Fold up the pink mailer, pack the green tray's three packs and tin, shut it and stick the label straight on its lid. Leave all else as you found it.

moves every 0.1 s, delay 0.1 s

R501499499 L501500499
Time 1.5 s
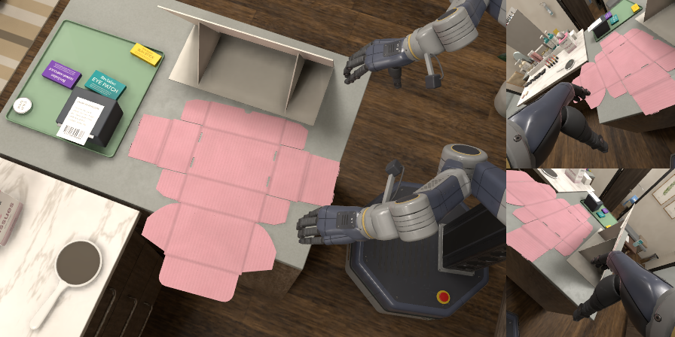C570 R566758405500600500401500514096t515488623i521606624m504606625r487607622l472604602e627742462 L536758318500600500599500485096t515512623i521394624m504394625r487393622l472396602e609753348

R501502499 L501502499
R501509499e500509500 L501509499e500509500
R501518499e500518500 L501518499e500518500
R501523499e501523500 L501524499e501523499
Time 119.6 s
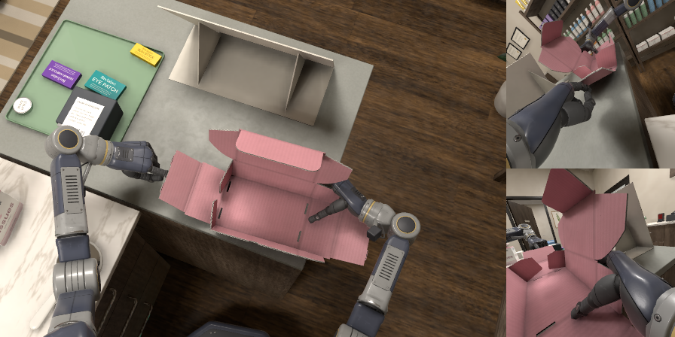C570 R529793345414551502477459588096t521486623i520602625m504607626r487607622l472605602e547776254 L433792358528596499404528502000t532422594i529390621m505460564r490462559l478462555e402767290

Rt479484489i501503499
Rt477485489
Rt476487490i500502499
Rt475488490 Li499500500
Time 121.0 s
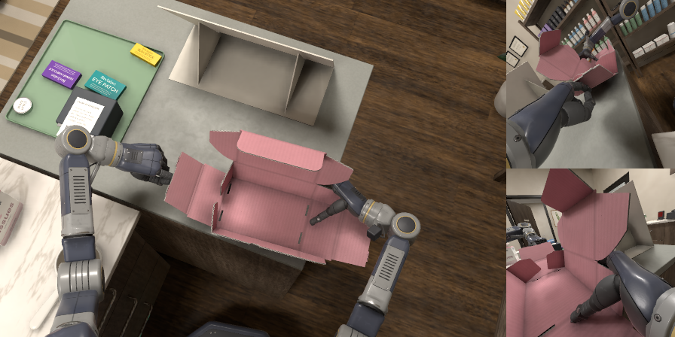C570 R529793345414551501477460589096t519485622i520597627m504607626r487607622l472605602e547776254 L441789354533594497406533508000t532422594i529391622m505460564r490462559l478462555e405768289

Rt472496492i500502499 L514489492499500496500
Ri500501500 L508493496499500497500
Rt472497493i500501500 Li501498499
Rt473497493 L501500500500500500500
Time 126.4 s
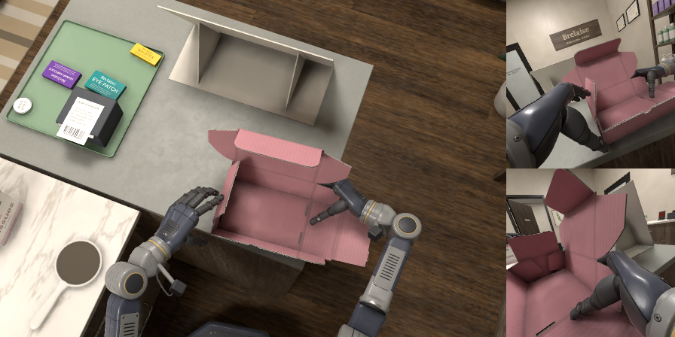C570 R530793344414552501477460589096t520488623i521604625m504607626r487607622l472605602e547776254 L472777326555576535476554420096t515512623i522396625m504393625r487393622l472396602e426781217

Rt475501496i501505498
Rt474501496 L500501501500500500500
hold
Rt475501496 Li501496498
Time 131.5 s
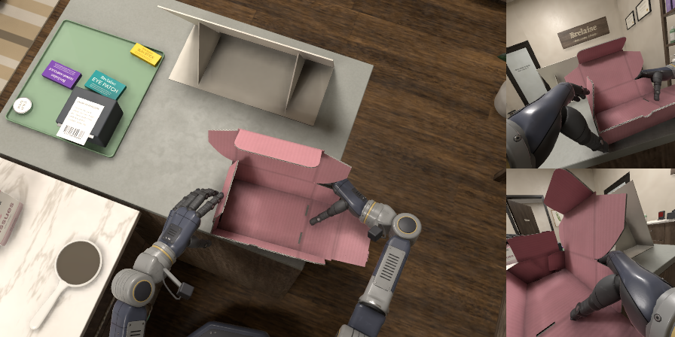C570 R530793344414552501477460589096t520487623i522603625m504607626r487607622l472605602e547776254 L472777326554576536478555419096t515512623i521391623m504393625r487393622l472396602e426781216

Li500501500
Li500502501
Li500502501
Li500503501
hold
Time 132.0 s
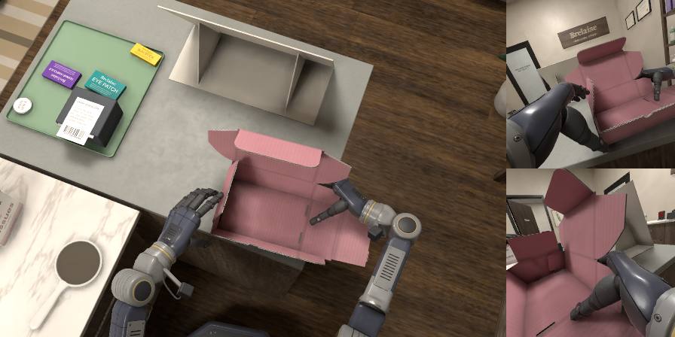C570 R530793344414552501477460589096t520487623i522603625m504607626r487607622l472605602e547776254 L472777326554576537478555419096t515512623i521392623m504393625r487393622l472396602e426781216

Li501503501
Li501503501
Li501504502
hold
Li501504501
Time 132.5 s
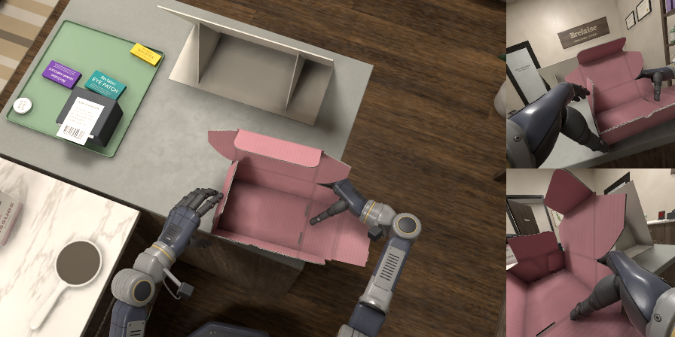C570 R530793344414552501477460589096t520487623i522603625m504607626r487607622l472605602e547776254 L472777326554576537478555419096t515512623i521394624m504393625r487393622l472396602e426781216

hold
hold
Li501503501
Li500504501
Li500506502
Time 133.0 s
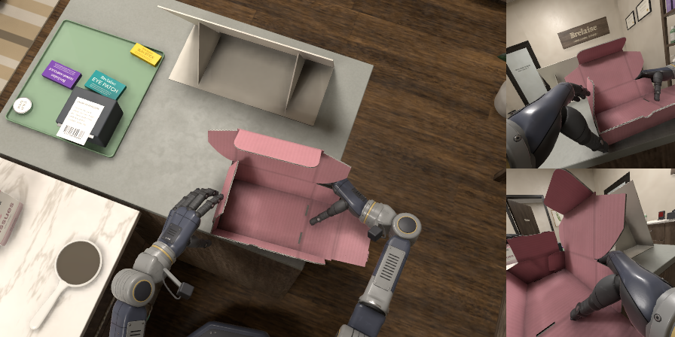C570 R530793344414552501477460589096t520487623i522603625m504607626r487607622l472605602e547776254 L472777326554576537478555419096t515512623i521396624m504393625r487393622l472396602e426781216

Li500506502
Li500506502
Li500506501
hold
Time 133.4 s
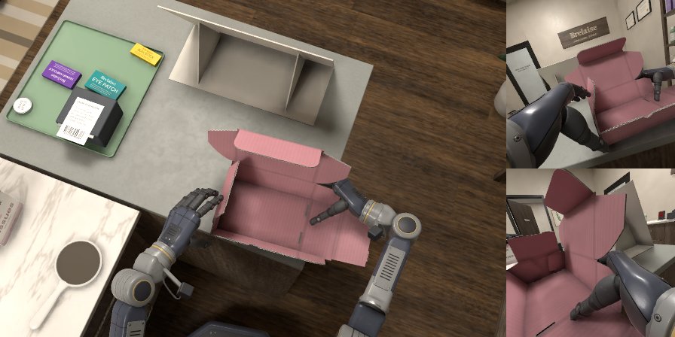C570 R530793344414552501477460589096t520487623i522603625m504607626r487607622l472605602e547776254 L472777326554576537478555419096t515512623i521399626m504393625r487393622l472396602e426781216

hold
Li501503501
Li501504501
hold
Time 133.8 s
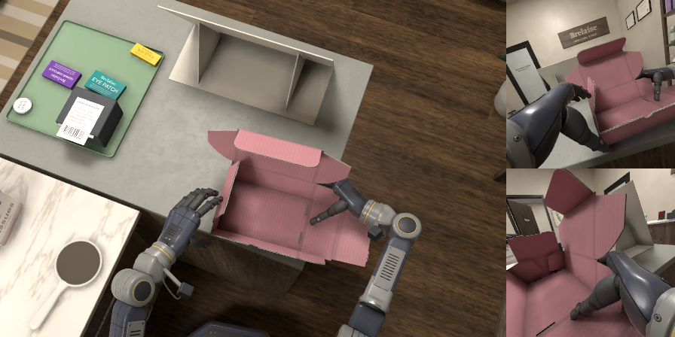C570 R530793344414552501477460589096t520487623i522603625m504607626r487607622l472605602e547776254 L472777326554576537478555419096t515512623i521402626m504393625r487393622l472396602e426781216

Li501504501
hold
Li501504501
hold
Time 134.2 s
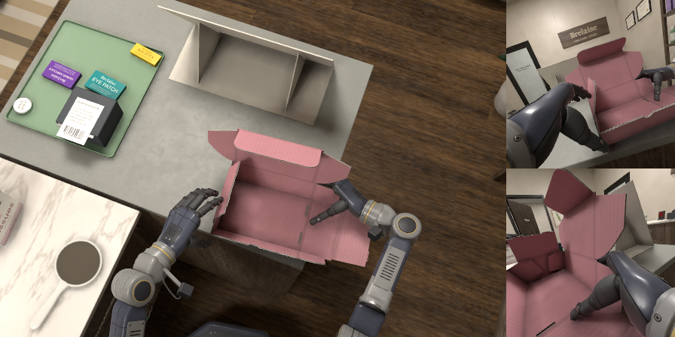C570 R530793344414552501477460589096t520487623i522603625m504607626r487607622l472605602e547776254 L472777326554576537478555419096t515512623i521403626m504393625r487393622l472396602e426781216

Li500503501
hold
hold
Li500502500
Li500501500
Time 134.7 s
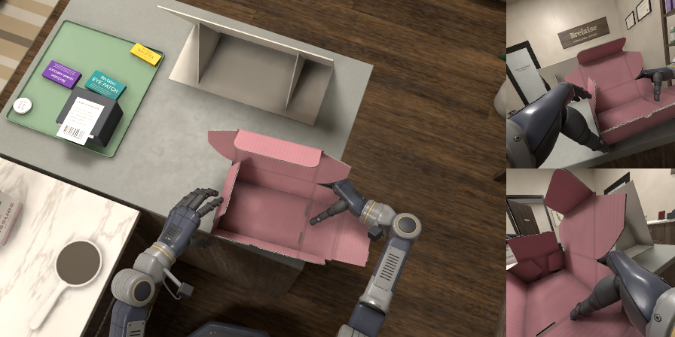C570 R530793344414552501477460589096t520487623i522603625m504607626r487607622l472605602e547776254 L472777326554576537478555419096t515512623i521404627m504393625r487393622l472396602e426781216

R498507499504500500500 Li500500499
R497506498507499500500 Li500499500
R497505498509497500500
R496504498510496500500
R496504498511496500500
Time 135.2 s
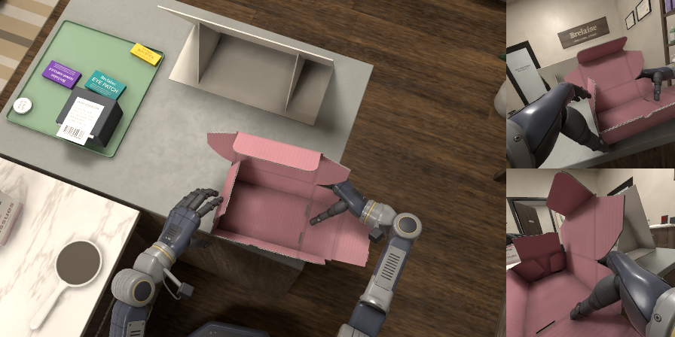C570 R529792344414551501474455585096t521488623i522603625m504607626r487607622l472605602e547776255 L472777326554576537478555419096t515512623i520402626m504393625r487393622l472396602e426781216

R496504497511496500500
R496504498511497500500 Li501499499
R497505499
Li501498499
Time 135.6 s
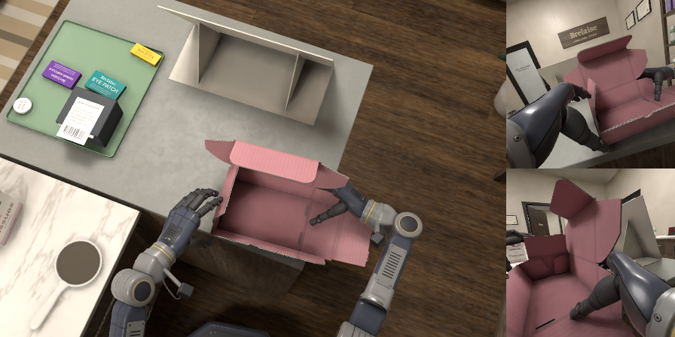C570 R529791343414551502471447580096t521488623i522603625m504607626r487607622l472605602e547775256 L472777326554576537478555419096t515512623i520402626m504393625r487393622l472396602e426781216

hold
Li501500500
hold
Li502502501
hold
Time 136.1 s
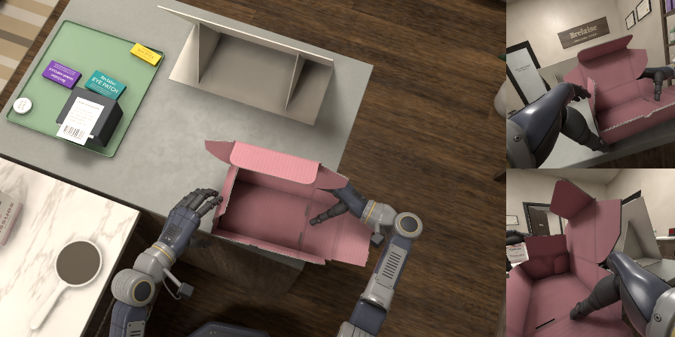C570 R529791343414551502471447580096t521488623i522603625m504607626r487607622l472605602e547775256 L472777326554576537478555419096t515512623i520401625m504393625r487393622l472396602e426781216

Li501503501
hold
hold
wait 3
Li501502501
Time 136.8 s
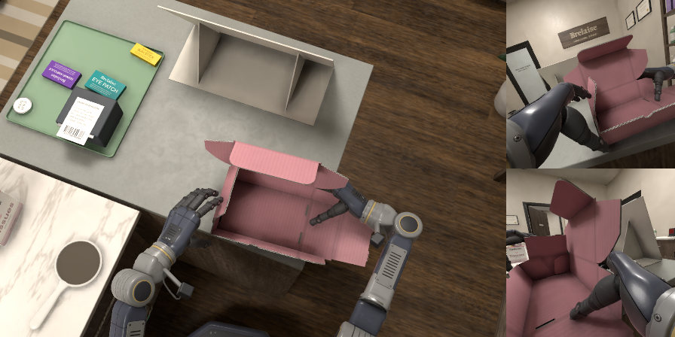C570 R529791343414551502471447580096t521488623i522603625m504607626r487607622l472605602e547775256 L472777326554576537478555419096t515512623i521403626m504393625r487393622l472396602e426781216

hold
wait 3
Li501500500
Li500499499
Li500498499
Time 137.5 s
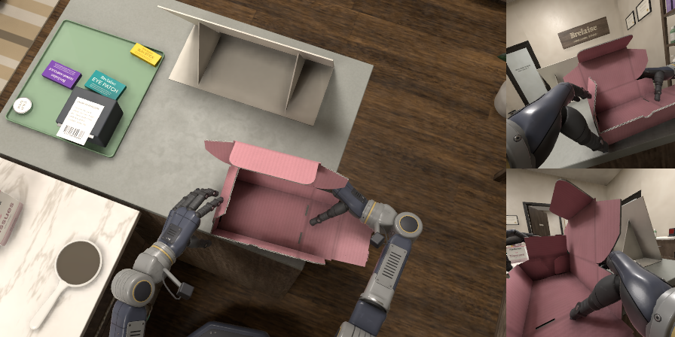C570 R529791343414551502471447580096t521488623i522603625m504607626r487607622l472605602e547775256 L472777326554576537478555419096t515512623i521403627m504393625r487393622l472396602e426781216

Li500499500
hold
hold
Li501498499
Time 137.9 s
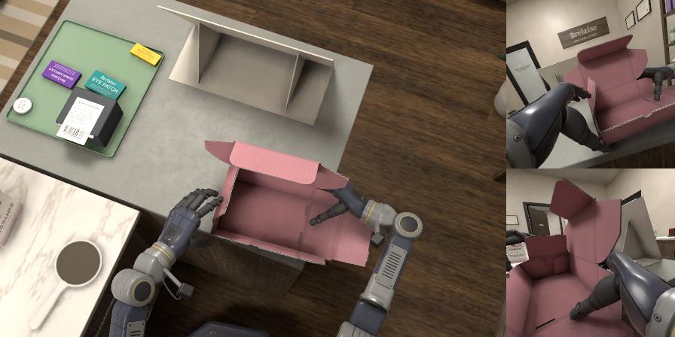C570 R529791343414551502471447580096t521488623i522603625m504607626r487607622l472605602e547775256 L472777326554576537478555419096t515512623i520402627m504393625r487393622l472396602e426781216

Li501496498
Li501495498
hold
Li501498499
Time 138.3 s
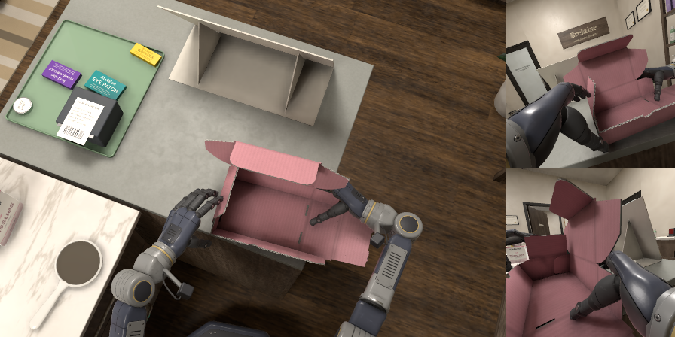C570 R529791343414551502471447580096t521488623i522603625m504607626r487607622l472605602e547775256 L472777326554576537478555419096t515512623i521398625m504393625r487393622l472396602e426781216

Li501500500
Li501501501
Li501503501
Li501504501
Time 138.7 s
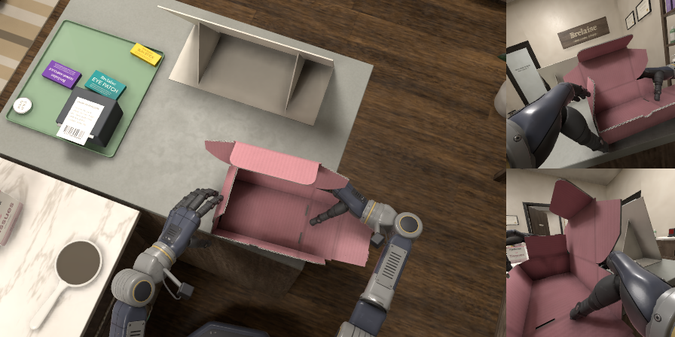C570 R529791343414551502471447580096t521488623i522603625m504607626r487607622l472605602e547775256 L472777326554576537478555419096t515512623i521399625m504393625r487393622l472396602e426781216

Li501504501
hold
Li501504501
Li501504501
Li501504501
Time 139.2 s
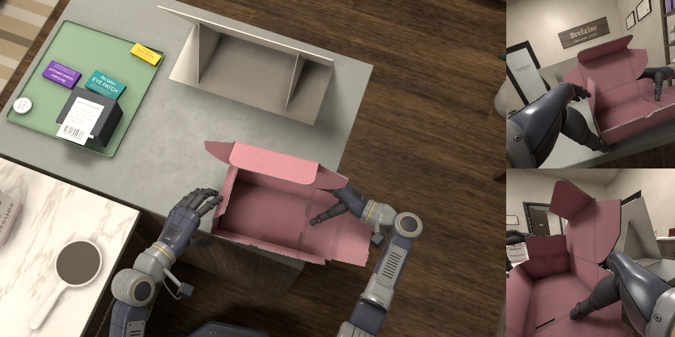C570 R529791343414551502471447580096t521488623i522603625m504607626r487607622l472605602e547775256 L472777326554576537478555419096t515512623i521401626m504393625r487393622l472396602e426781216

Li501504501
hold
Li501504501
Li501504501
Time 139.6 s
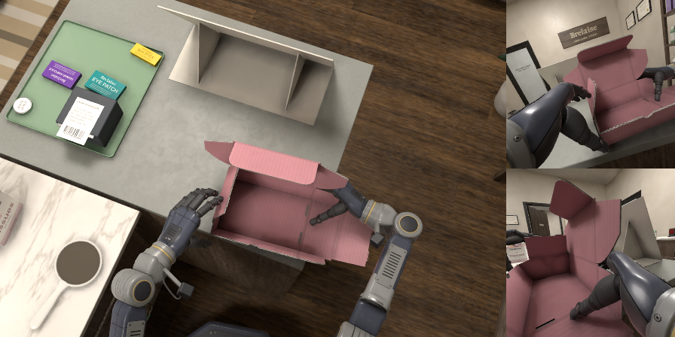C570 R529791343414551502471447580096t521488623i522603625m504607626r487607622l472605602e547775256 L472777326554576537478555419096t515512623i521402626m504393625r487393622l472396602e426781216

Li501504501
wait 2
Li500504501
hold
L501501502
L502501508
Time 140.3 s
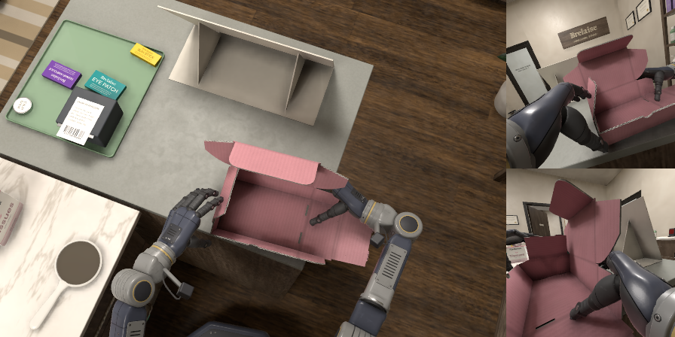C570 R529791343414551502471447579096t521488623i522603625m504607626r487607622l472605602e547775256 L472777326554576537478555419096t515512623i521403626m504393625r487393622l472396602e426781216

L504500514i500502500
L505500517
L505501517i501498499
L505500517
